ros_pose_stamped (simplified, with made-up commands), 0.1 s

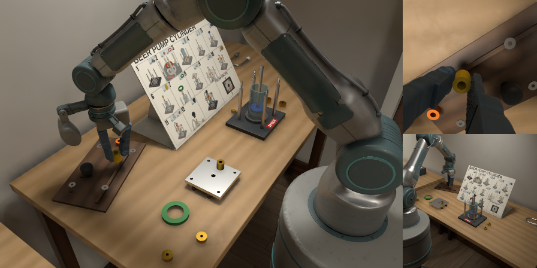R 587 243 60, 0 0 -100, 37 93 0, 22. Base. Camera -65 611 695, 52 -58 -62, -75 -66 0
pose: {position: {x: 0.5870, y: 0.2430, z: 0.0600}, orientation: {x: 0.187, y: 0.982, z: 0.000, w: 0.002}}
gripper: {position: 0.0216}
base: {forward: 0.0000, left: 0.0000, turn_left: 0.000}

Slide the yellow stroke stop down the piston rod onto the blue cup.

pose: {position: {x: 0.5720, y: 0.2001, z: 0.0867}, orientation: {x: 0.165, y: 0.986, z: -0.001, w: -0.004}}
gripper: {position: 0.0157}
